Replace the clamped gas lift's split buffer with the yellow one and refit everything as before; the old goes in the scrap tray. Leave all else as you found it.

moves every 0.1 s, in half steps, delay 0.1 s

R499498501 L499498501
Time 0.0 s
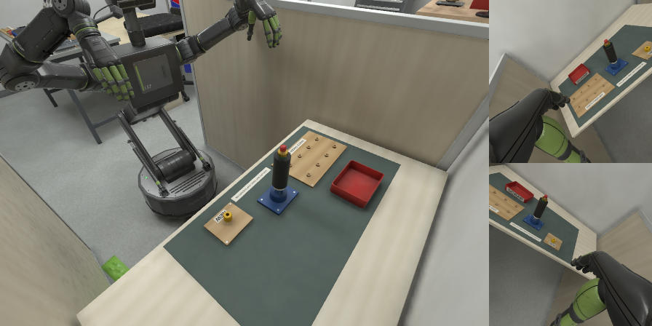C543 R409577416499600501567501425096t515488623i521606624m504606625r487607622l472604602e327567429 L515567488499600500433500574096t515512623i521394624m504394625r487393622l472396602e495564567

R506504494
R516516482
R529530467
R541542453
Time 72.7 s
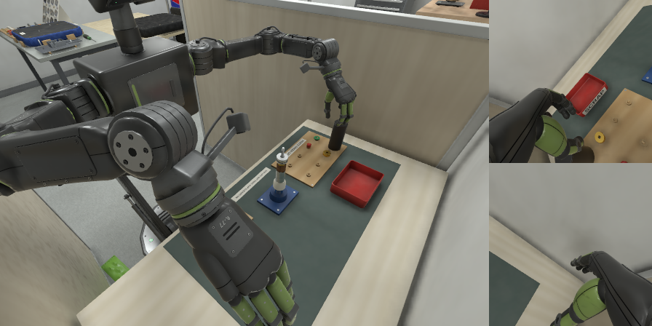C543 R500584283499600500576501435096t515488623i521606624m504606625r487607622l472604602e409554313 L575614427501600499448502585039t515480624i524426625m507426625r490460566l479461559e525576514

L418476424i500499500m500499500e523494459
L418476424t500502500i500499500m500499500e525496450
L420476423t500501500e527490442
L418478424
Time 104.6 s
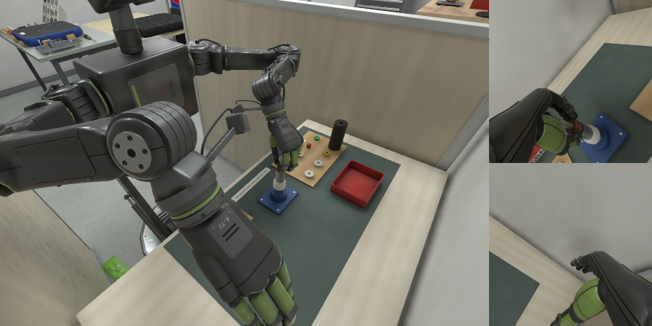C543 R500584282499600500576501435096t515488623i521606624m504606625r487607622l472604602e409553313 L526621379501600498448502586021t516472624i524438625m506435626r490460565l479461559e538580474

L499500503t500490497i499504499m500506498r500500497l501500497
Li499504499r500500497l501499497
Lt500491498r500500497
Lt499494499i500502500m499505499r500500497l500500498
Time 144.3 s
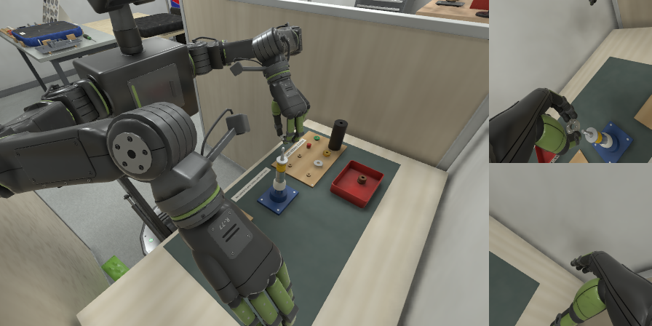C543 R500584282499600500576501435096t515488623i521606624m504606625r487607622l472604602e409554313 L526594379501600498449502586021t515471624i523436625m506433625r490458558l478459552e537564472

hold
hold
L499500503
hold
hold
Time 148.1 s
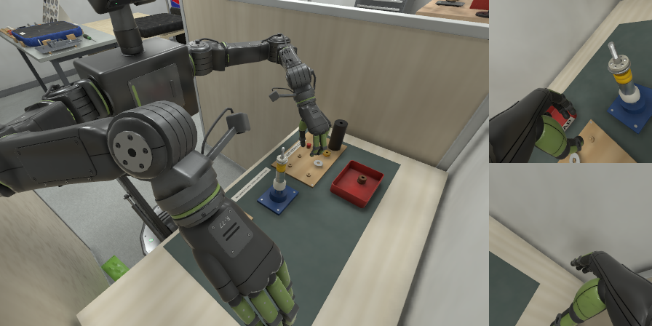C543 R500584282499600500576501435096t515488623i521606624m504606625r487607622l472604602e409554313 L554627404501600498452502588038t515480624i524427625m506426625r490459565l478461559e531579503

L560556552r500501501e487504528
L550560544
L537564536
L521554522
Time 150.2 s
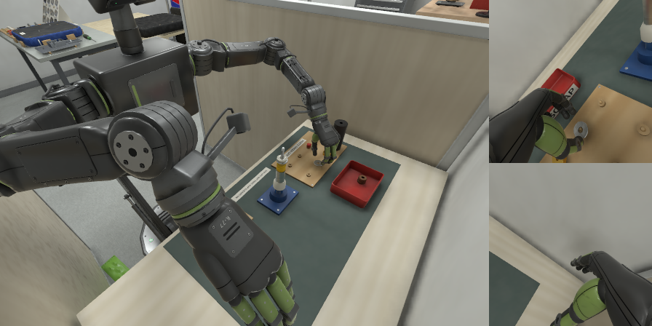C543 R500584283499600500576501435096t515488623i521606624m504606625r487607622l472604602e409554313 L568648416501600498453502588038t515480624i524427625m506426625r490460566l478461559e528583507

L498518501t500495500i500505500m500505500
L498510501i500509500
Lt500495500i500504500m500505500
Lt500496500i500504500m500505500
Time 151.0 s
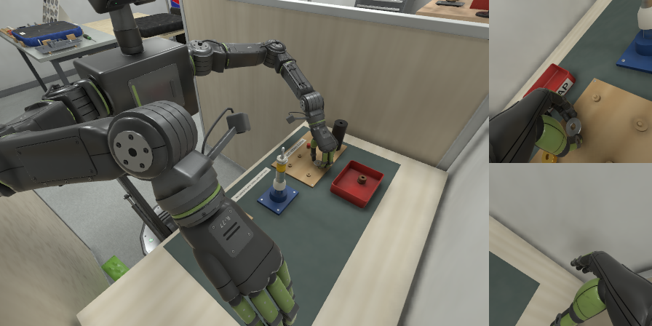C543 R500584283499600500576501435096t515488623i521606624m504606625r487607622l472604602e409554313 L567654417501600498453502588028t515476624i524433625m506432625r490460566l478461559e529585506

L497486499l501499497
L497470499i499503499m500504499r500500497
L496450498t501493498r500500497l501500498
L491438494l500500498
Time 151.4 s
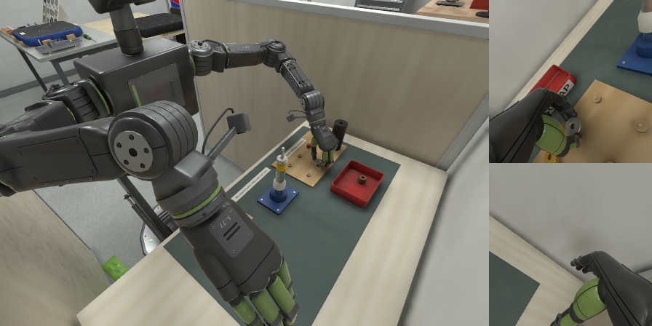C543 R500584283499600500576501435096t515488623i521606624m504606625r487607622l472604602e409554313 L567650417501600498453502588026t515474624i524434625m506432625r490460562l479460556e528584507

L476428482r500500497l500500498
L463422469500498500500
L454418461t500493499r500499497l500499498e511478481
L451418460502498499500t500492499i500504500l500499498
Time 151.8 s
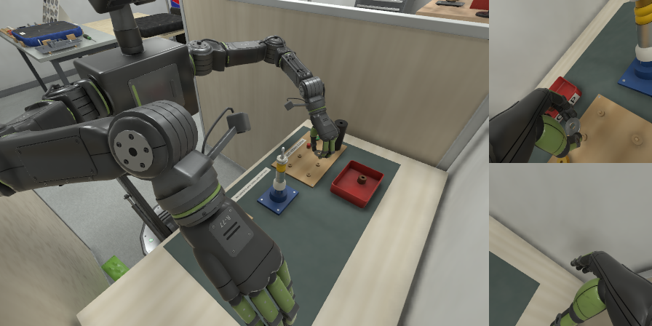C543 R500584283499600500576501435096t515488623i521606624m504606625r487607622l472604602e409554313 L562635412501600498452502588026t516474624i523434625m506432625r490460559l479460554e529580506

L450420459502498499500t500491499m500505499r500499498l500499498
L450420459500498500500t500489498i500505499r500499498l500499498
L451418458500498500500t500489497m500506498
L451418458500498500500t500488497i499507498m499508498r500499499
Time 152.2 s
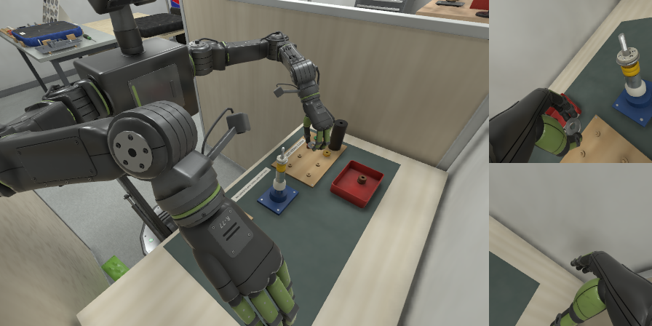C543 R500584282499600500576501435096t515488623i521606624m504606625r487607622l472604602e409554313 L552618403501600498451502587025t515473624i524434625m507432625r490458557l478458551e532575500

L450420459500498500500r499498499
L450420459500498500500
L446424456e513458442
L443434451501498502500
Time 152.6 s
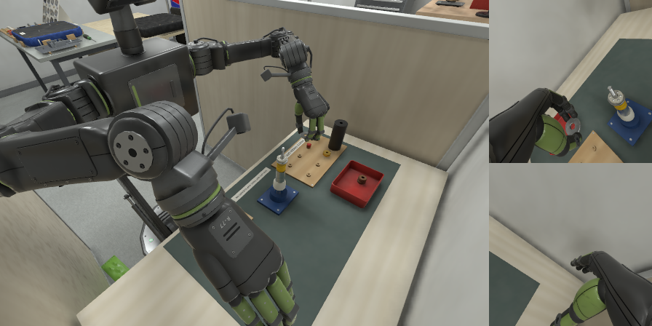C543 R500584282499600500576501435096t515488623i521606624m504606625r487607622l472604602e409554313 L542601394502600498449502586024t515473624i524435625m506433625r490457556l478458551e536569488

L438456447
L436478448
L447492458
L463500472
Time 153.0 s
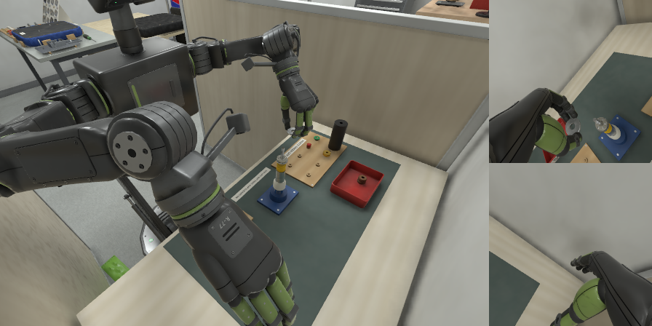C543 R500584282499600500576501435096t515488623i521606624m504606625r487607622l472604602e409554313 L529593382501600499449501586024t515473624i524435625m506433625r489457556l478458551e537564475

L482502487
L493500497
hold
hold
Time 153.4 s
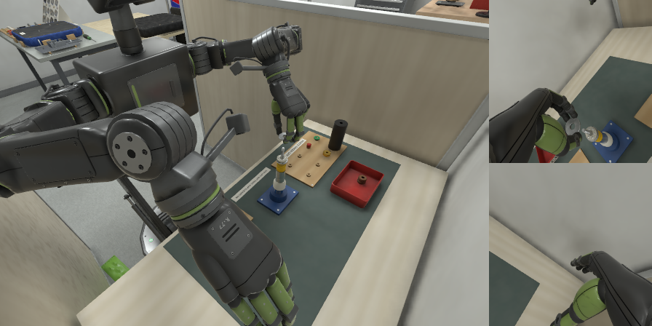C543 R500584282499600500576501435096t515488623i521606624m504606625r487607622l472604602e409554313 L526594379501600499449502586024t515473624i524435625m506433625r489457556l478458551e537563472

hold
hold
L499498503
L500498504
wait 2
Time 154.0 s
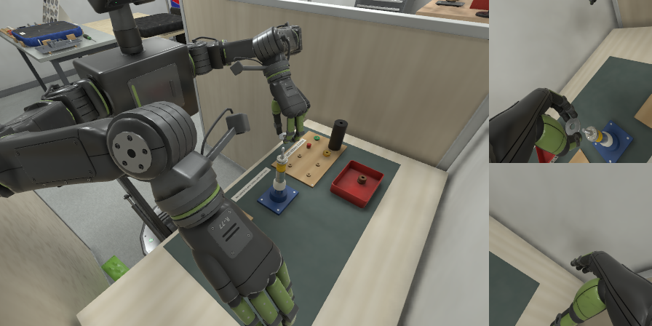C543 R500584282499600500576501435096t515488623i521606624m504606625r487607622l472604602e409554313 L526594380501600499449502586024t515473624i524435625m506433625r489457556l478458551e537564472

hold
L497516499
L497532499
L498538501
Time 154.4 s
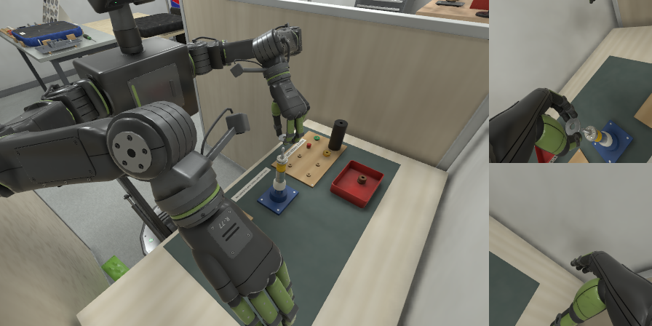C543 R500584282499600500576501435096t515488623i521606624m504606625r487607622l472604602e409554313 L526598379501600499449502586024t515473624i524435625m506433625r489457556l478458551e537565472

L497534502
L497532502
L498530501
L499534503e500510504
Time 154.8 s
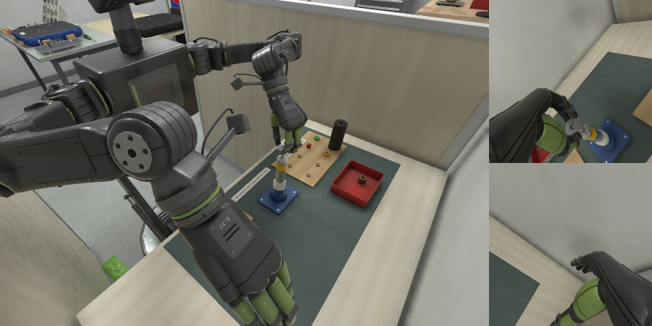C543 R500584282499600500576501435096t515488623i521606624m504606625r487607622l472604602e409554313 L526604379501600499449502586024t515473624i524435625m506433625r489457556l478458551e538568473

L498536501
L498530501
L498520501
L499508503
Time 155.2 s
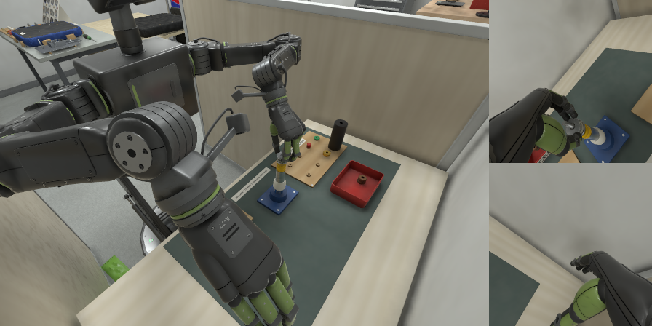C543 R500584282499600500576501435096t515488623i521606624m504606625r487607622l472604602e409554313 L526612379501600499449502586024t515473624i524435625m506433625r489457556l478458551e538571474

hold
hold
Lt500491498i499504499m501505498
L498496501t500497500i500501500m500502500
Lt500501500i500499500m500499500
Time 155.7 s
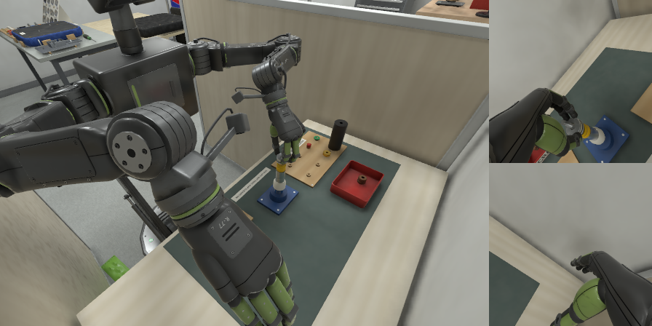C543 R500584282499600500576501435096t515488623i521606624m504606625r487607622l472604602e409554313 L526612379501600499449502586025t515474624i524435625m506433625r489457556l478458551e538572474

L498490501t500503500i500497500m499497500
L499470503t500504500i500495500m500495500
L504450507t500499500i500500499m500500499
L526448526t500506500i500493500m500494500r500502502l500501502
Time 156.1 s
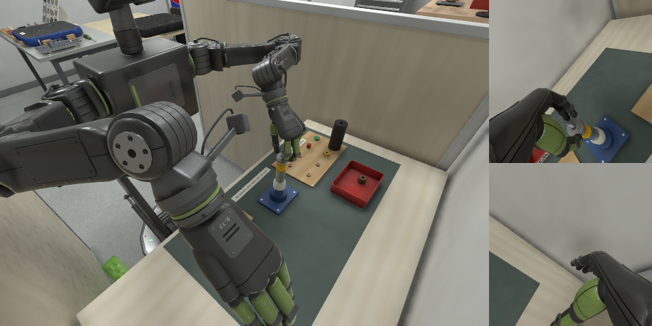C543 R500584282499600500576501435096t515488623i521606624m504606625r487607622l472604602e409554313 L526608380501600499449502586032t515477625i524431625m506429626r489457556l478458551e538569474

L549460550t500514500i500484501m500486500r500501504l500501503
L567482567t500515500i500484501r500502507l501502506
L575502576l501501503
L579512578r500500504e480512584
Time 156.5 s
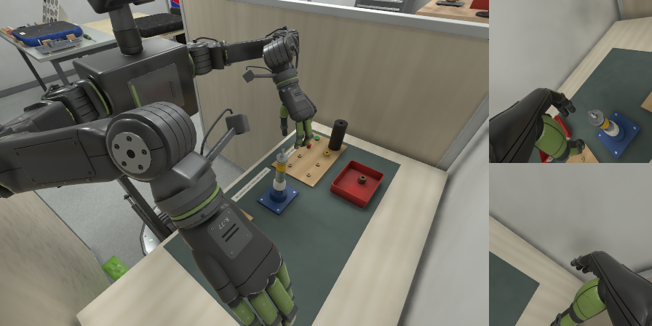C543 R500584282499600500576501435096t515488623i521606624m504606625r487607622l472604602e409554313 L537602391501600499449502586058t515489625i524417626m506416625r490459561l478460555e536570489

L580512577499498498500r500500502l500500502e477510579
L577512576r500500502e474510571
L577512576r500500502
L577512576r500500502l501500502
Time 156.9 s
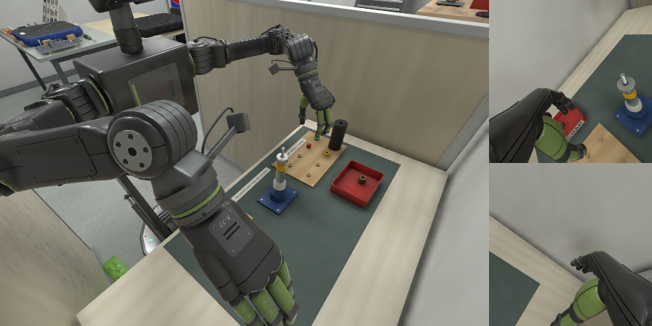C543 R500584283499600500576501435096t515488623i521606624m504606625r487607622l472604602e409554313 L554605407501600498448502586062t515492625i524415626m506415625r490459564l478460557e530572505

L577510576r500501501
L577512576
L577512576r500501501l500501501
L577510576
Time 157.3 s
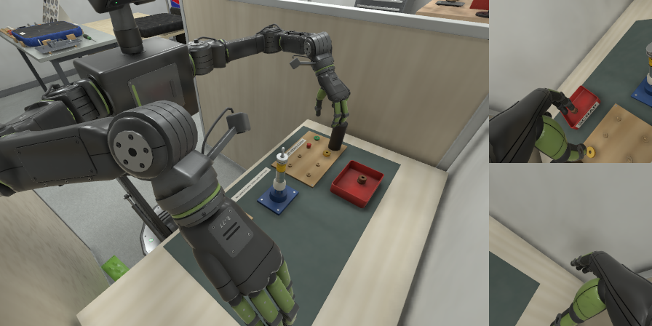C543 R500584283499600500576501435096t515488623i521606624m504606625r487607622l472604602e409554313 L571608424501600498448502586062t515492625i524415626m506415625r490460566l479460559e525574513

L576512575
L571522571
L561530561
L538536540
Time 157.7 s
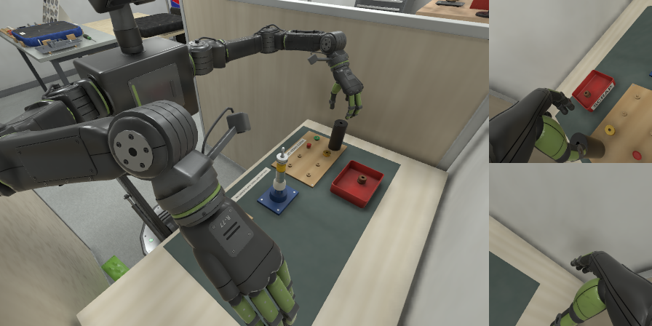C543 R500584283499600500576501435096t515488623i521606624m504606625r487607622l472604602e409554313 L587612439501600498448502586062t515492625i524415626m506415625r490460566l478461560e524575515

L516538518
L502524503
hold
hold
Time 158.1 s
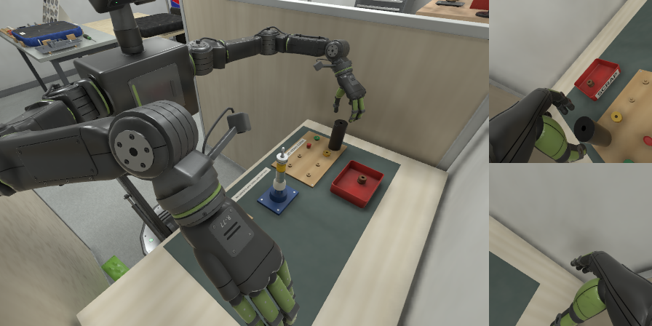C543 R500584283499600500576501435096t515488623i521606624m504606625r487607622l472604602e409554313 L591619443501600498449502586062t515492625i524415626m506415625r490460566l478461560e524576516

hold
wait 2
L496496498
hold
hold
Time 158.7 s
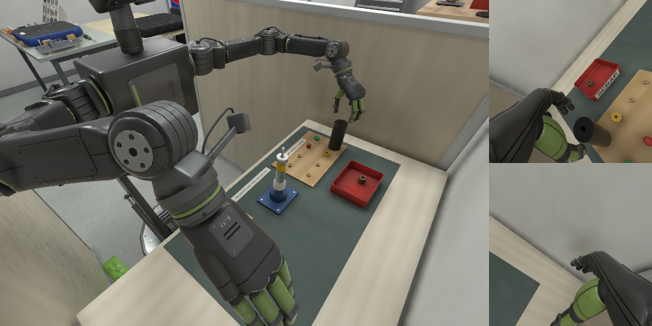C543 R500584283499600500576501435096t515488623i521606624m504606625r487607622l472604602e409554313 L591619443501600498448502586062t515492625i524415626m506415625r490460566l478461560e524576516

hold
L494516499
L494538499
L493550500
L494546499e501500502
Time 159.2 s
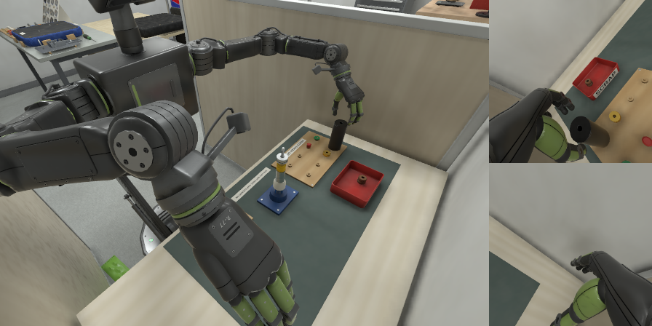C543 R500584283499600500576501435096t515488623i521606624m504606625r487607622l472604602e409554313 L590623443501600498449502586062t515492625i524415626m506415625r490460566l478461560e524577516

L494534499
L497520499
L496510500
hold
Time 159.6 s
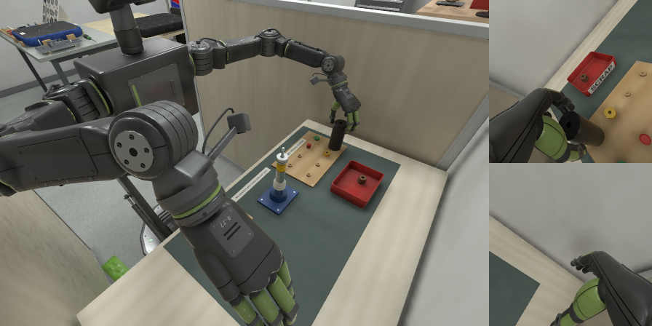C543 R500584283499600500576501435096t515488623i521606624m504606625r487607622l472604602e409554313 L590632443501600498448502586062t515492625i524415626m506415625r490460566l478461560e523578516

hold
Lt500495500i500504500m501505500
hold
Li500504500m500505500
Lt500496500i500505500m500505500
